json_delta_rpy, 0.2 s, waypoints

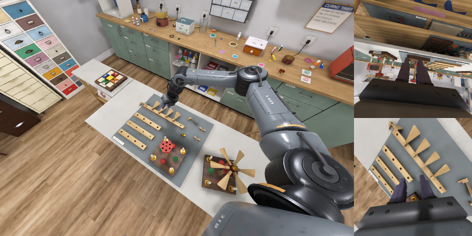R 609 -326 209, 30 21 -93, -29 -91 -29, 36. L 214 257 140, 19 -74 -64, 97 25 0, 20. Base. Camera 209 -47 863, 37 -35 -86, -69 -72 0

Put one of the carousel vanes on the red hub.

{"right": {"position": {"x": 20.0, "y": -13.0, "z": -28.3}, "rotation": {"roll": -3.9, "pitch": -5.7, "yaw": 5.9}}, "left": {"position": {"x": 0.2, "y": 0.3, "z": 0.3}}}
